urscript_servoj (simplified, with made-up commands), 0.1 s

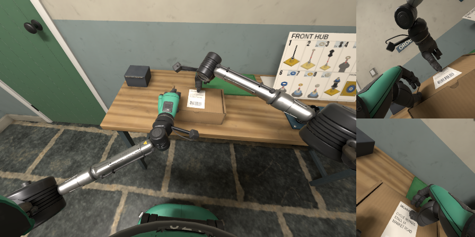R joints 73 22 -72 81 30 -71 62, 644 -47 98, 10 0 -99, 99 -5 10, 13, tips 15 33 124, 24 61 125, 6 61 125, -10 41 66, -21 39 60. L joints 25 31 -55 113 -49 -55 80, 546 50 102, 76 -5 -65, -65 4 -76, 13, tips 15 -33 124, 24 -60 125, 7 -61 126, -10 -41 66, -21 -40 59. Torso joints 242. Base. Head 5 45. Camera 135 6 507, 61 6 -79, 8 -100 -1
right: servoj([1.2707, 0.3899, -1.2613, 1.4108, 0.5149, -1.2434, 1.0905])
right: rq_move(220)
right: set_thumb([0.015, 0.033, 0.124])
right: set_index([0.024, 0.061, 0.125])
right: set_middle([0.006, 0.061, 0.125])
right: set_ring([-0.010, 0.041, 0.066])
right: set_little([-0.021, 0.039, 0.060])
left: servoj([0.4430, 0.5409, -0.9553, 1.9690, -0.8510, -0.9628, 1.3931])
left: rq_move(220)
left: set_thumb([0.015, -0.033, 0.124])
left: set_index([0.024, -0.060, 0.125])
left: set_middle([0.007, -0.061, 0.126])
left: set_ring([-0.010, -0.041, 0.066])
left: set_little([-0.021, -0.040, 0.059])
set_torso([0.242])
set_base([0.000, 0.000, 0.0000])
set_head([0.0787, 0.7808])

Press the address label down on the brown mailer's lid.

right: servoj([1.2639, 0.3957, -1.2631, 1.4279, 0.5085, -1.2493, 1.1000])
right: set_index([0.023, 0.061, 0.125])
left: servoj([0.4403, 0.5390, -0.9563, 1.9613, -0.8590, -0.9587, 1.4006])
left: rq_move(221)
left: set_thumb([0.015, -0.033, 0.125])
left: set_index([0.024, -0.061, 0.125])
set_base([0.000, 0.000, 0.0003])
set_head([0.0792, 0.7798])
